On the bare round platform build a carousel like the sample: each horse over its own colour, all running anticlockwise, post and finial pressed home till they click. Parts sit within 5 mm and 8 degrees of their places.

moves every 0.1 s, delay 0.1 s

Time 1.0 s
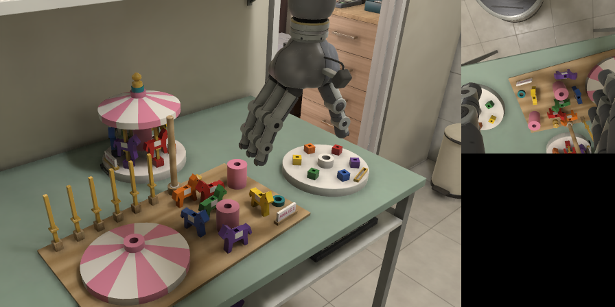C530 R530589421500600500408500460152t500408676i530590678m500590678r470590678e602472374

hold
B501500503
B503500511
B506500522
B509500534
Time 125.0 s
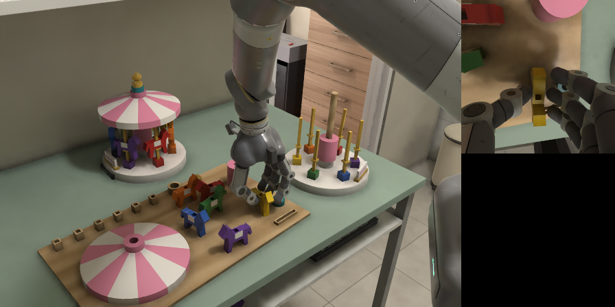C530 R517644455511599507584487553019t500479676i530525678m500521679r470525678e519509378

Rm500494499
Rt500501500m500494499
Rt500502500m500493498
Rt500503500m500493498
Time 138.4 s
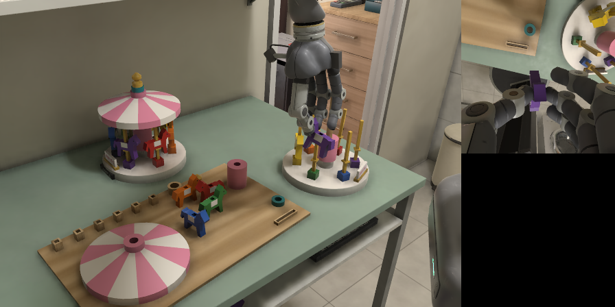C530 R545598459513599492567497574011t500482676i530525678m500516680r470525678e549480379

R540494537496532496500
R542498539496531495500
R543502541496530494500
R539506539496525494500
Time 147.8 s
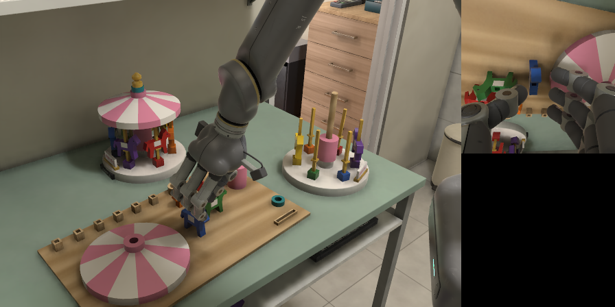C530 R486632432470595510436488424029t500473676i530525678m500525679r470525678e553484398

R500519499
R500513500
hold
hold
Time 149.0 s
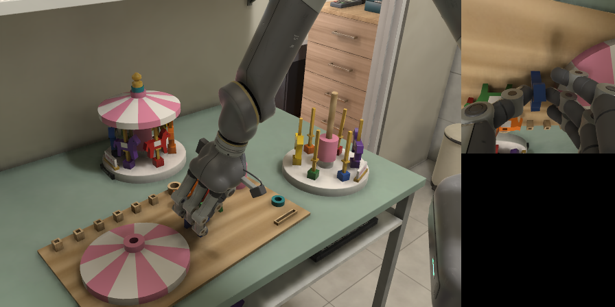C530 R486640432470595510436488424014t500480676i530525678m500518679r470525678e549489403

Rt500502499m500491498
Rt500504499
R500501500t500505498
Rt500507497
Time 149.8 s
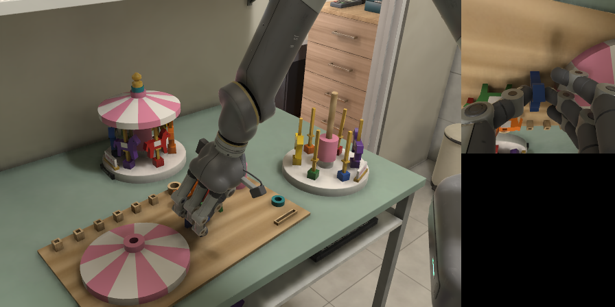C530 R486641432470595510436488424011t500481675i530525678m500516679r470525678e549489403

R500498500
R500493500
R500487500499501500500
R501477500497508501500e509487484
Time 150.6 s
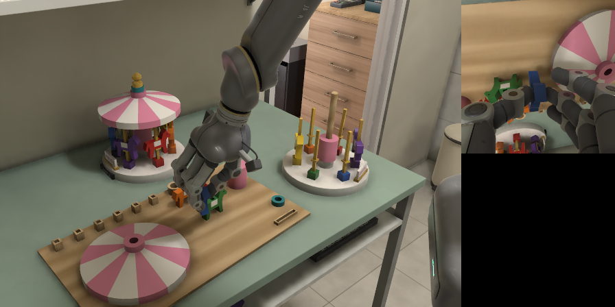C530 R487624433470595508418479447011t500482675i530525678m500516680r470525678e556481393

R510465506487532501500
R510469507487532501500
R511472507487533500500
R513474508488533500500
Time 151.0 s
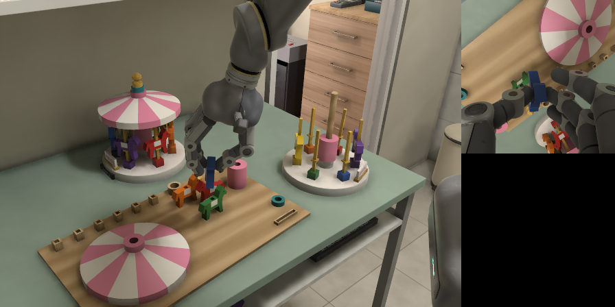C530 R492609436471596504404471498011t500482675i530525678m500516680r470525678e563475385

R513476508488532500500
R513478509488532500500
R514479510488533499500
R515480509488533499500
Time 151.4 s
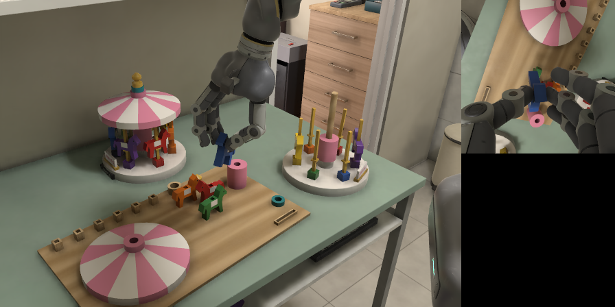C530 R498598440472596501417475550011t500482675i530525678m500516680r470525678e569472381

R515482509488532499500
R516484510488532498500
R517485511488533498500
R517486511489533498500
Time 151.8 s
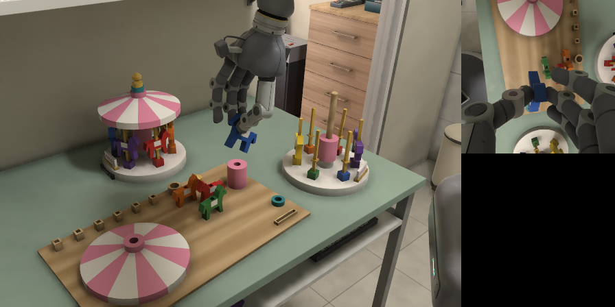C530 R505590444473596497452490587011t500482675i530525678m500517680r470525678e573471379

R518487511489533498500
R519490512488533497500
R519491512488533497500
R519492512489533496500
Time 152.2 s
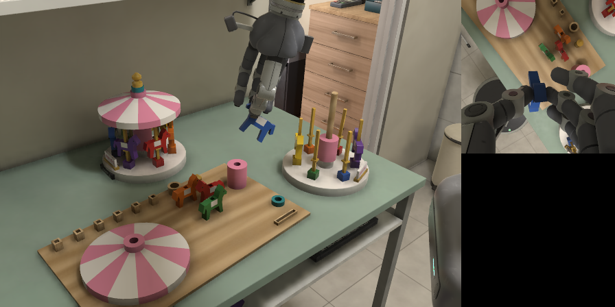C530 R513585449474596493502508600011t500482675i530525678m500517680r470525678e575470379

R520493512489532496500
R520496512489532496500
R520498513489533496500
R521499514489533495500e490503504
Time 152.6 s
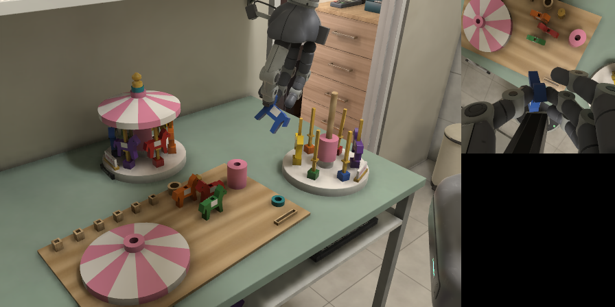C530 R522582454475596489551522583011t500482675i530525678m500517680r470525678e575470381

R522499513490533495500e488504505
R521501513490533495500e489505506
R522503513490532495500
R523504514490532494500
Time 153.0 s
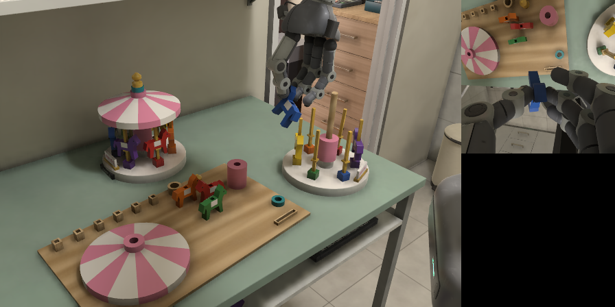C530 R532582460476596486586528543011t500482675i530525678m500517680r470525678e571472383

R523505514490532494500
R523507514490532493500
R523509514490532493500
R524511515490533493500
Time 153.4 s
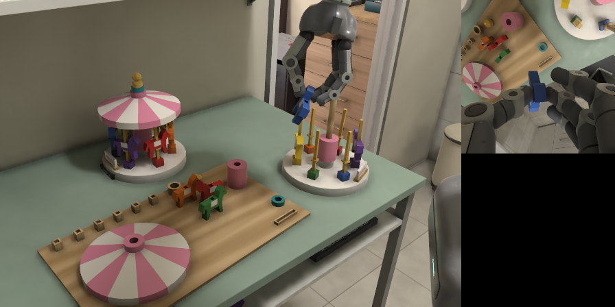C530 R542585466478596483597521491011t500482675i530525678m500517680r470525678e564476388

R525512516490532493500
R526513516491532493500
R527516516491532492500
R528518517491530492500
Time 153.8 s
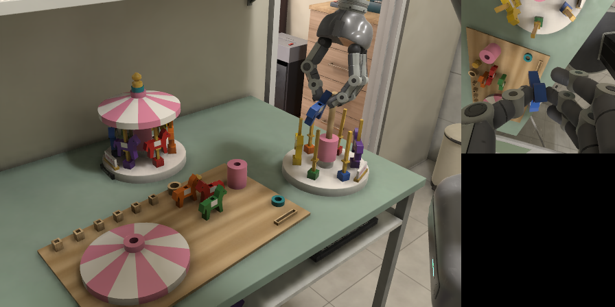C530 R553591473478595479581506442011t500482675i530525678m500517680r470525678e555483397

R528520517492528493500
R525518515494522494500
R520515511496516495500
R513511507498510497500
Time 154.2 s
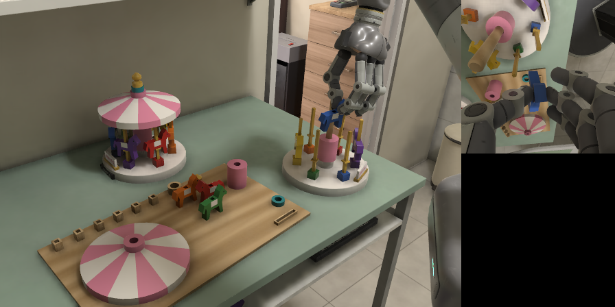C530 R565599480479595476553490416011t500482675i530525678m500517680r470525678e549493410

R508507504499505499500
R504503502499502499500
hold
hold
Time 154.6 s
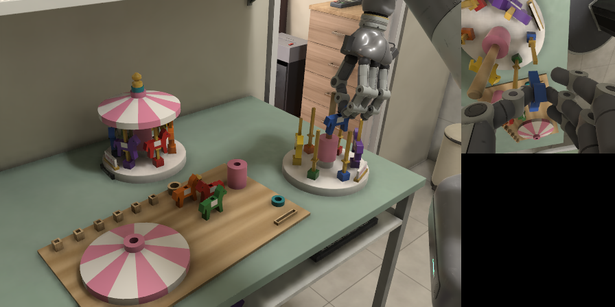C530 R568601482480595475546487412011t500482675i530525678m500517680r470525678e548497415

hold
R500500500
R503500501
R508500504498500500500
R514500507496499499500
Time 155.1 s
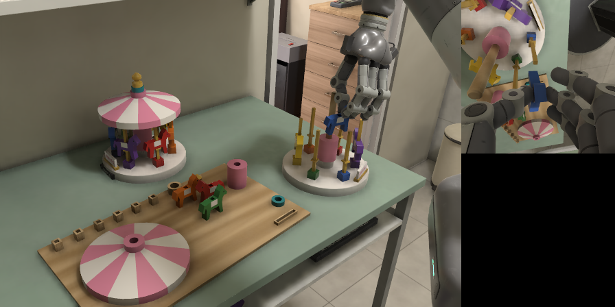C530 R568601482480595476546487412011t500482675i530525678m500517680r470525678e548497415

R520502511495498499500
R518505510495499499500
R511511506
R504514502
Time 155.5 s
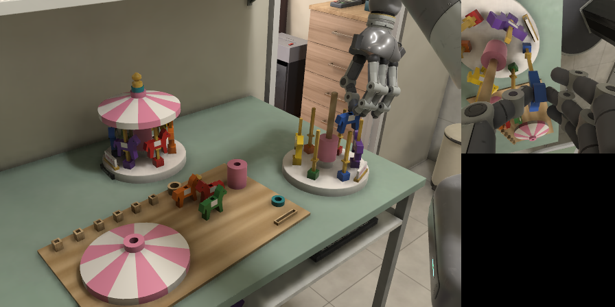C530 R576602486482593469547480414011t500482675i530525678m500517680r470525678e552501424

R501512500500499500500
R500509500
R500508500
R500513499
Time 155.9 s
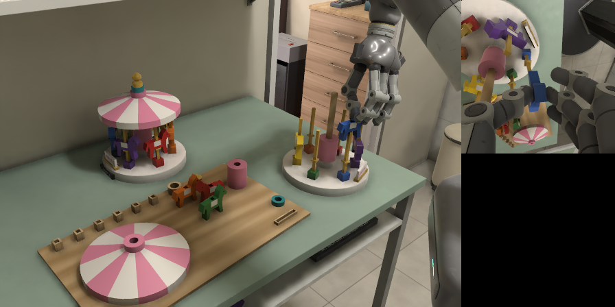C530 R577608487482593468548480415011t500482675i530525678m500517680r470525678e551504427

R500520499
R500525500
R500528500
R500528500
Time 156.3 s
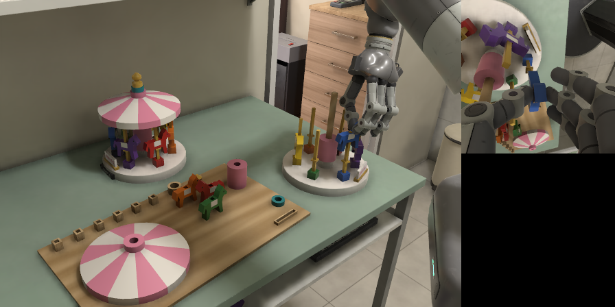C530 R577616486482593467548479415011t500482675i530525678m500517680r470525678e550509429

R500525500
R500519500
R501513500
R500506500
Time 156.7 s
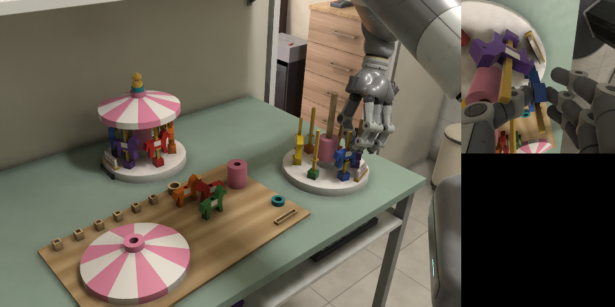C530 R577627487482593467548479415011t500482675i530525678m500517680r470525678e548515433

R500502500
hold
hold
hold
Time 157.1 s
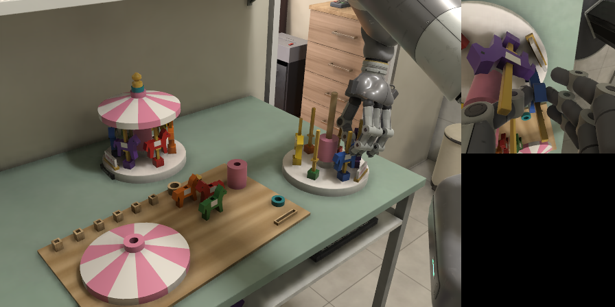C530 R577629487482593468548480415011t500482675i530525678m500517680r470525678e548516434

hold
Rt500499501m500494498
Rt500500501m500498499
Rt500499500i500501500m500501500r500501500
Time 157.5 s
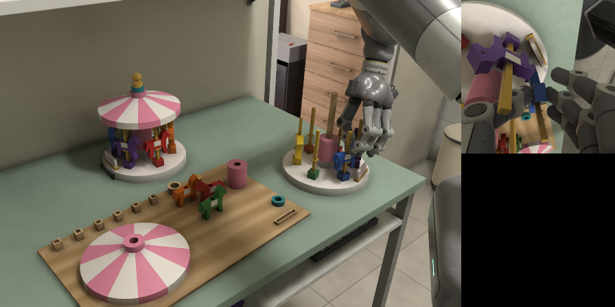C530 R577629487482593468548480415012t500481675i530525678m500516680r470525678e548516434

R500500499500499500500t500499499i500503500m500503500r500503500
Rt500497499i500504500m500504500r500504500
R500499500500500500500t500495500i500505500m500505500r500505500
R501494502500501500500t500490500i500506500m500512499r500506500
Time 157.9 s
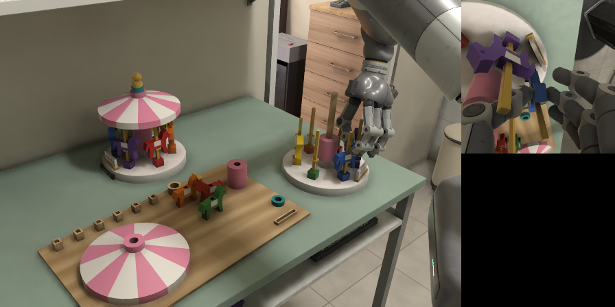C530 R577629486482593468549480415017t500479675i530528678m500520680r470528678e548516433

R502488504t500491501i500503500m500510499r500503500
R504481506t500493501i500499500m500507499r500499500
R505476508m500502499
R505474509
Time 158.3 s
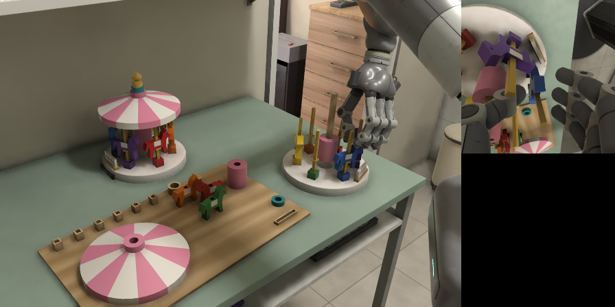C530 R578622489482593468548480415036t500470676i530531678m500530679r470531678e549514433

R505474509t500498500
R505472509500500499500
R505469508501500499500
R501465501502499499500
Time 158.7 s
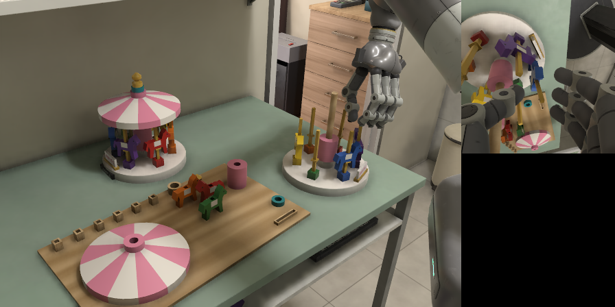C530 R581610493483593468548480415038t500468676i530530678m500530678r470530678e553509432

R496464493502498498500
R484471479503497497500
R473481468503497497500
R464492464504496496500e482476452
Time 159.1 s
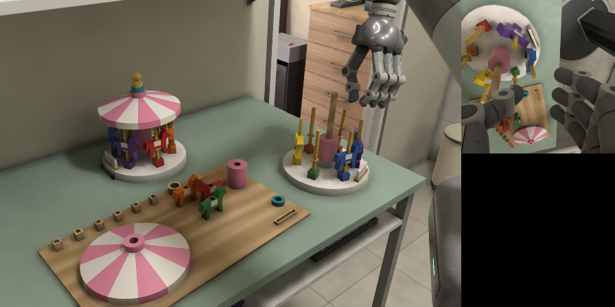C530 R576596487487595472550482415038t500468676i530530678m500530678r470530678e552499422

R459501465505496495500
R456507467505496495500
R453510469505495495500
R450512472505494494500
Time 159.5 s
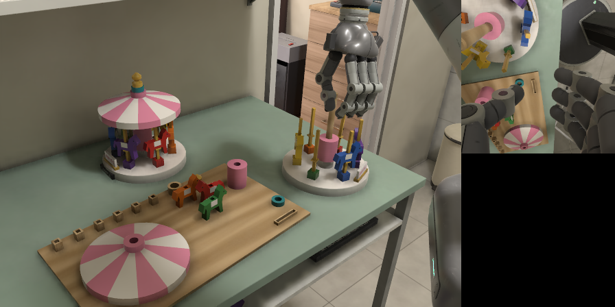C530 R558597472495598480554486417038t500468676i530530678m500530678r470530678e543491400

R447515474506495493500
R444518476506495493500
R444519478506494493500
R444521481506494494500
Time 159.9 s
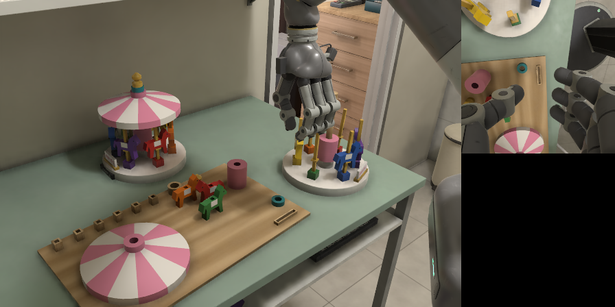C530 R535604461507599489559487421038t500468676i530530678m500530678r470530678e531495380

R443523483506494494500
R445526485505495494500
R446528486505495495500
R450530487504496495500
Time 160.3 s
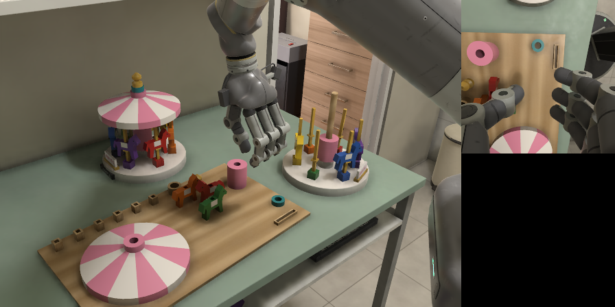C530 R510615453517598499565487425038t500468676i530530678m500530678r470530678e519507366

R455529488503497496500
R464527490503497498500
R473523492502498499500
R482517494
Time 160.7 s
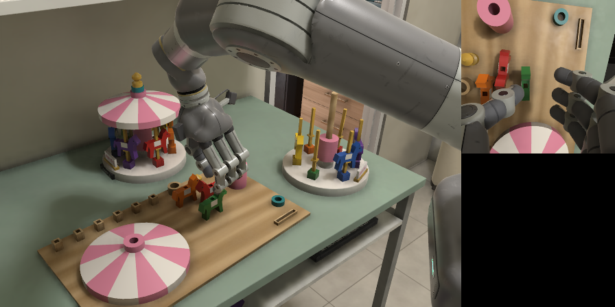C530 R491627448524597504568487427038t500468676i530530678m500530678r470530678e510522360

R489512497500499500500
R494507498
hold
hold
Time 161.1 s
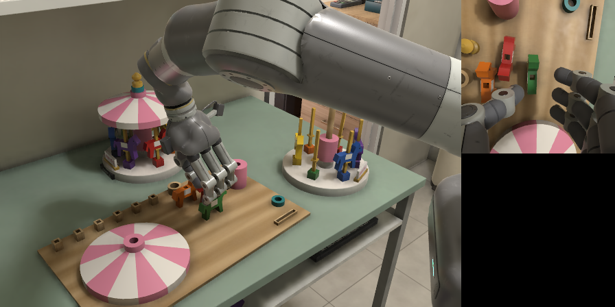C530 R487632447524597505568487428038t500468676i530530678m500530678r470530678e508528360

hold
hold
hold
R501507500
R500515500501500500500
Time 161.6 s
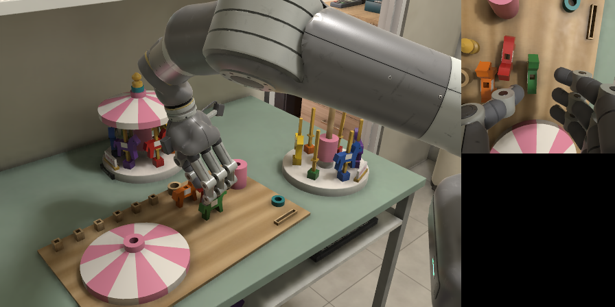C530 R487632447524597505568487428038t500468676i530530678m500530678r470530678e508528360

R500521501
R500523500
R500519500
R500512500
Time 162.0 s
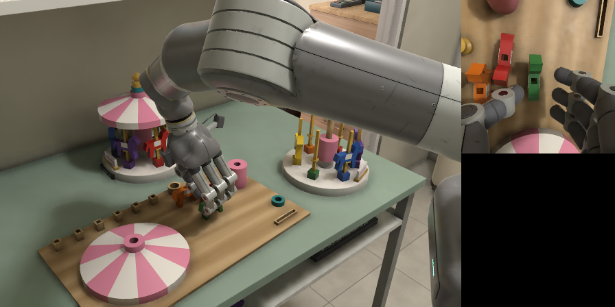C530 R487641447524597506568487428038t500468676i530530678m500530678r470530678e506533360

R500506500
hold
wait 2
Rt500509500m500494501
Rm500492500
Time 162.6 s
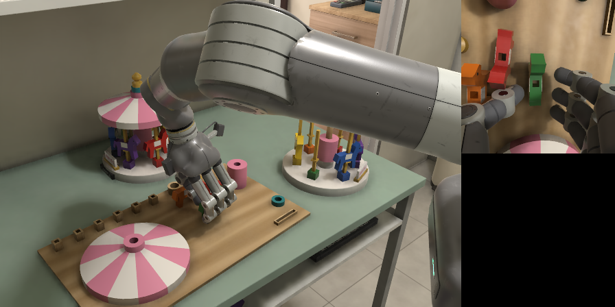C530 R487644447524597506568487428038t500468676i530530678m500530678r470530678e505535361

Rm500492499
Rm500491498
Rm500491498
Rm500492498
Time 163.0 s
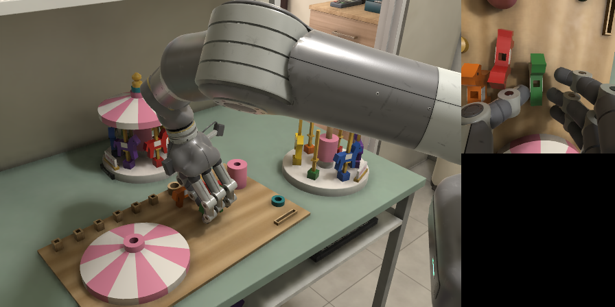C530 R487644447524597506568487428021t500476676i530530678m500521678r470530678e505535361

Rm500492498
Rm500492498
Rt500501500m500492499
Rt500502499m500493498
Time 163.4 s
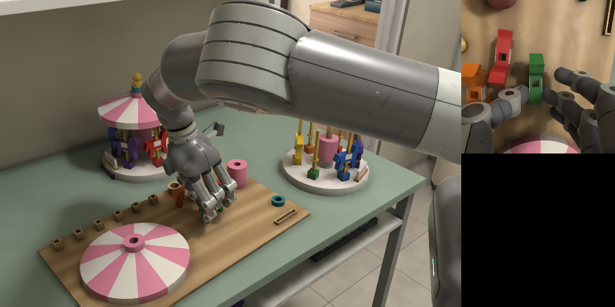C530 R487644447524597506568487428013t500476676i530530678m500513676r470530678e505535361

Rt500503499m500492498
Rt500505498m500491497
Rt500507498m500490496
Rt500508497m500489495
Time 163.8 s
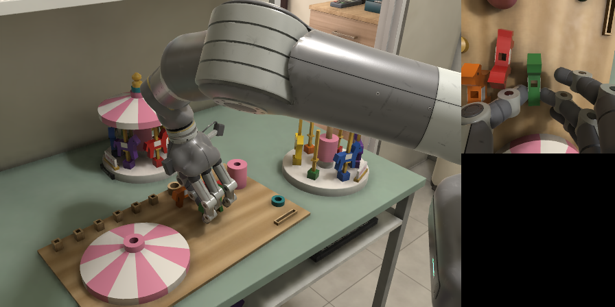C530 R487644447524597506568487428011t500476676i530530678m500510676r470530678e505535361

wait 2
R500498500
R500493500t500502500m500490496
R501488500t500504499
R501482500499499500500t500505499m500489495
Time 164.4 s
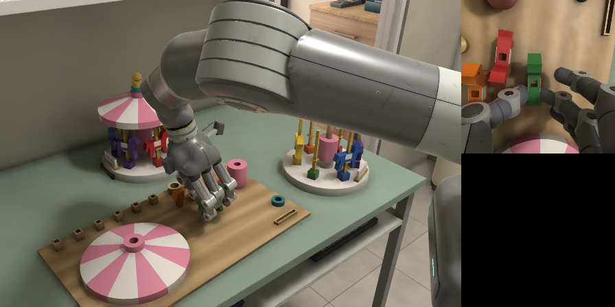C530 R487643447524597506568487428011t500476676i530530678m500510676r470530678e505534360

R501477501498496500500t500508498
R505474504495486500500t500510497
R509473508493475499500t500513496m500489495
R511474510491469499500
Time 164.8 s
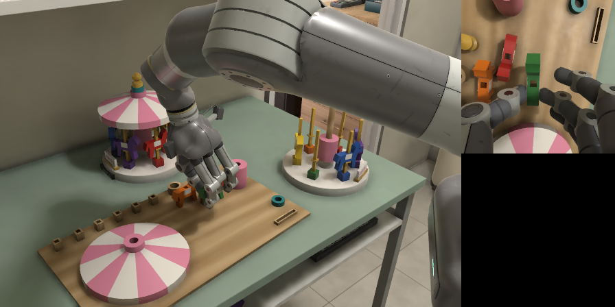C530 R488633447523597504575485436011t500475677i530530678m500509676r470530678e508526362

R512477510490467500500
R512480510490466500500
R511482510490466500500
R511484510490466501500
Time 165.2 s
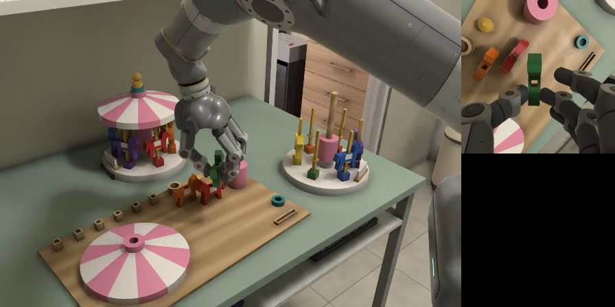C530 R493623452522598502596479483010t500476676i530530678m500510676r470530678e516512370

R511485509490466501500
R511486509491466501500
R510487509491466501500
R510488509491466502500
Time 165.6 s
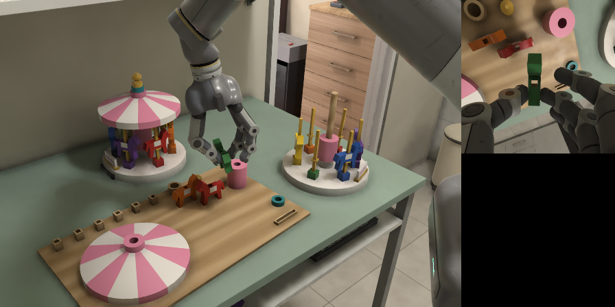C530 R498616456520598499591482537010t500476676i530530678m500510676r470530678e524502379

R511488510491466502500
R511488509491466502500
R510489509491466503500
R511490509491466503500
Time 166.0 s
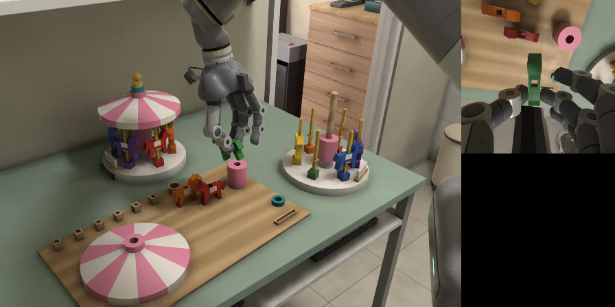C530 R503610460519598496559492580010t500476676i530530678m500510676r470530678e532496387

R512491509491465503500
R511491510492465504500
R511491510492466504500
R511492510492466504500
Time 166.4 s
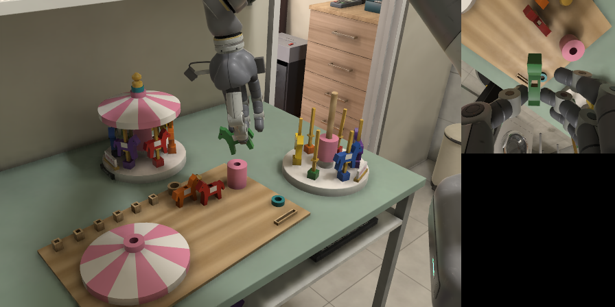C530 R507606464517598492509506599010t500476676i530530678m500510676r470530678e540491395

R511493510492465504500
R512493510492465505500
R512493510492466505500
R513493510493466505500
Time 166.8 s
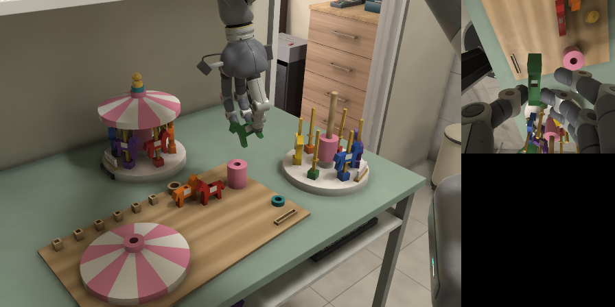C530 R512603469515598489456517588010t500476676i530530678m500510676r470530678e547489401

R513494511493465505500
R513495511493465506500
R513496512493466506500
R514497512493466506500
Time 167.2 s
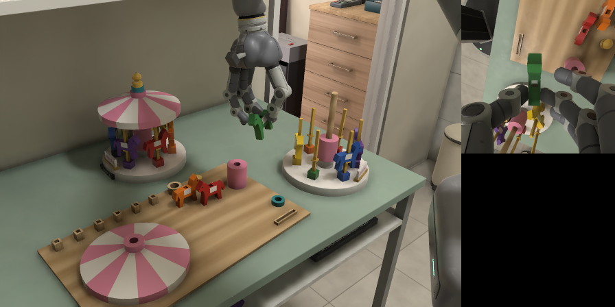C530 R518600473514598486416519551010t500476676i530530678m500510676r470530678e554488407

R514498512493466506500
R515498513493466507500
R516499514494465507500
R517501514494465508500
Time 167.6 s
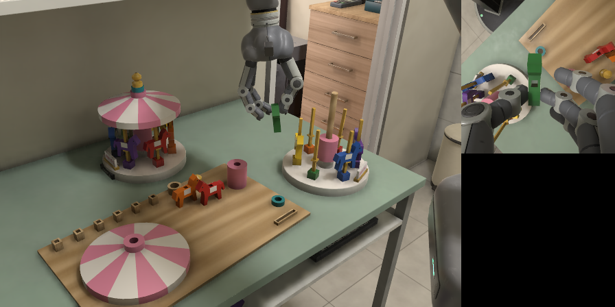C530 R524599479512598483401512499010t500477676i530530678m500510676r470530678e560489414

R517502514494466508500
R519504516494466508500
R520506517495467508500
R518509516496472507500
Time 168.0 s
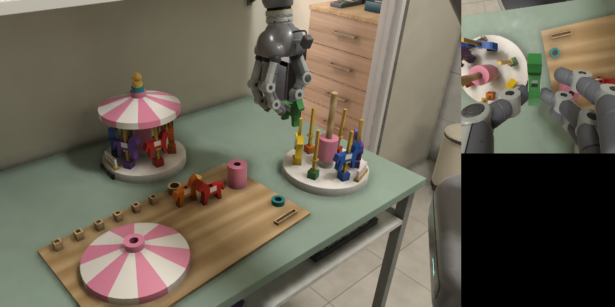C530 R532600486511597480415498448010t500477676i530530678m500510676r470530678e566490421

R516510513497478506500
R511509509498485504500
R506506506499491502500
hold
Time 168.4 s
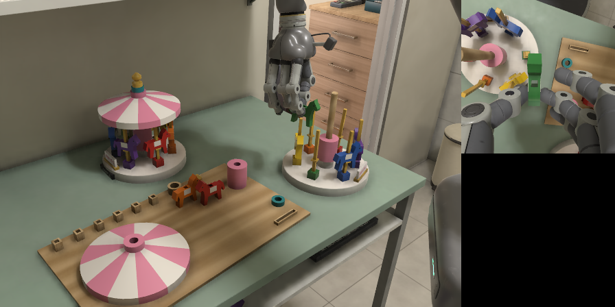C530 R539604492509597478438488422010t500477676i530530678m500510676r470530678e571493427

R501501500500499500500
R500500499
hold
hold
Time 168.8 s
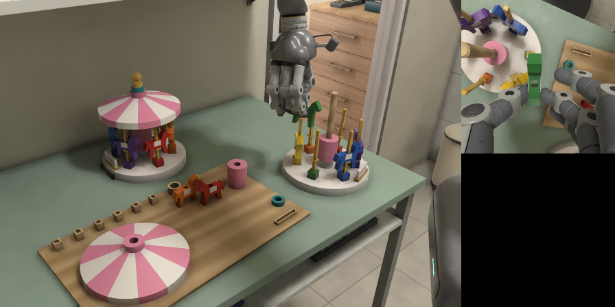C530 R540605492509597478441487420010t500477676i530530678m500510676r470530678e571494428

hold
R505500496501500499500
R510500492503500497500
R515499488505500496500
R518501485506500495500
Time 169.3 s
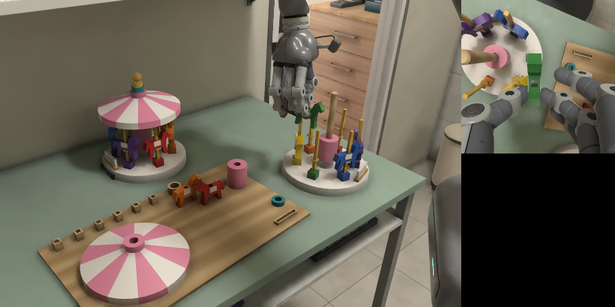C530 R542605491511597480441490420010t500477676i530530678m500510676r470530678e571492425

R514508489504500496500
R506513495502500498500
R502514499
R501511500
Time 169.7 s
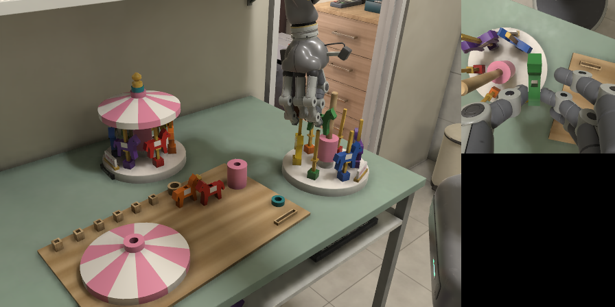C530 R548608486516598486441498419010t500477676i530530678m500510676r470530678e572488420

R500509499
R500509499
R500515500
R500523500
